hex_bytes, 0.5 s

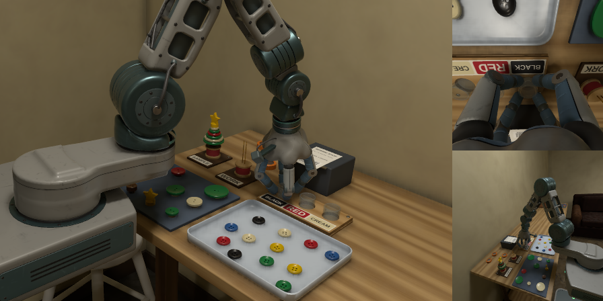R 168 525 1018, 11 98 18, -4 -18 98, 30, tips 0 -23 157, 24 0 157, 0 26 157, -25 0 158. Base. Camera 560, 3 40 92, 100 -6 0

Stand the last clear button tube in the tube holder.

800800800800800800C7680074B8408D280084D7DA8F885B70A80085A800800800
